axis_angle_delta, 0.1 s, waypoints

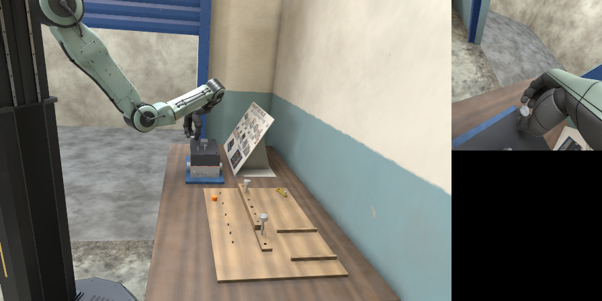R 305 521 938, 0 0 -100, -79 62 0, 31, tips 20 31 148, 31 80 150, 8 81 149, -13 48 80. Base. Camera 748 -782 1343, -20 92 -32, 97 23 7

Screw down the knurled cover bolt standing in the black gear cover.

position: 0.0 0.0 0.1; rotation: 0.25 0.14 -0.96 0.6; gripper: 3.1; thumb: 0.0 -0.1 0.1; index: 0.0 0.0 0.0; middle: 0.0 0.1 0.0; ring: 0.0 0.0 0.0
base: 0.0 0.0 0.1
